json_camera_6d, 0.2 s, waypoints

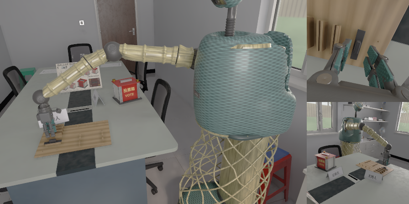R -621 183 1300, 4 91 41, 24 39 -89, 41. Base. Camera 780, -3 -91 -41
{"arm": {"position": [-0.621, 0.183, 1.300], "rotation": [0.969, -0.139, 0.204, 0.242, 0.391, -0.888], "gripper": 0.041}, "base": [0.000, 0.000, 0.000]}

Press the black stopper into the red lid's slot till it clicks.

{"arm": {"position": [-0.623, 0.192, 1.302], "rotation": [0.969, -0.132, 0.210, 0.246, 0.391, -0.887], "gripper": 0.041}, "base": [0.000, 0.000, 0.001]}
